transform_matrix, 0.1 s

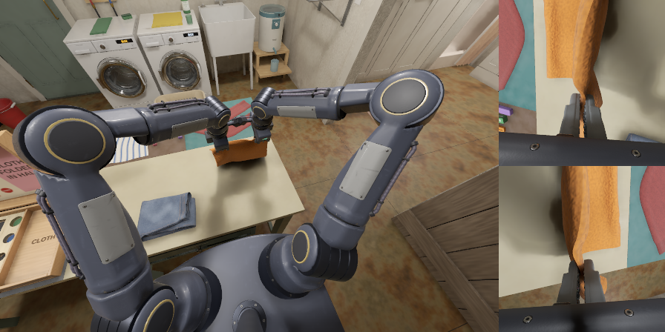R 518 -191 1013, 28 0 -96, 96 0 28, 5. L 517 -42 1015, 28 0 -96, -96 0 -28, 4. Base. Head -16 56. Camera 42 -21 1557, 54 -16 -83, -28 -96 0
right matrix: -0.003 0.960 0.278 0.518 1.000 0.004 -0.001 -0.191 -0.002 0.278 -0.960 1.013; gripper: 0.005
left matrix: 0.004 -0.961 0.276 0.517 -1.000 -0.004 -0.001 -0.042 0.002 -0.276 -0.961 1.015; gripper: 0.004
base: 0.000 0.000 0.000
head: -0.282 0.971

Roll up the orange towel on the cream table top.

right matrix: -0.003 0.965 0.261 0.492 1.000 0.002 0.002 -0.191 0.002 0.261 -0.965 0.989; gripper: 0.004
left matrix: 0.003 -0.966 0.258 0.490 -1.000 -0.003 0.001 -0.042 0.000 -0.258 -0.966 0.990; gripper: 0.000
